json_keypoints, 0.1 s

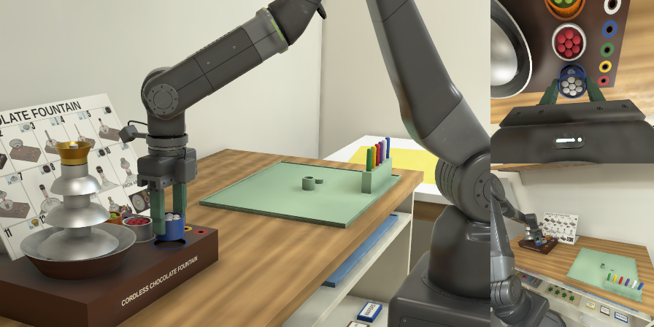R 527 220 938, 0 0 -100, 0 -100 0, 51. Base. Camera -85 1093 1296, 46 -86 -23, -88 -47 0
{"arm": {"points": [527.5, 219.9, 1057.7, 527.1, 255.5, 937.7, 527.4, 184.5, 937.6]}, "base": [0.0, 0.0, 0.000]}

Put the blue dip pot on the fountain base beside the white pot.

{"arm": {"points": [527.1, 220.8, 1044.9, 526.8, 253.5, 924.9, 527.1, 188.4, 924.9]}}
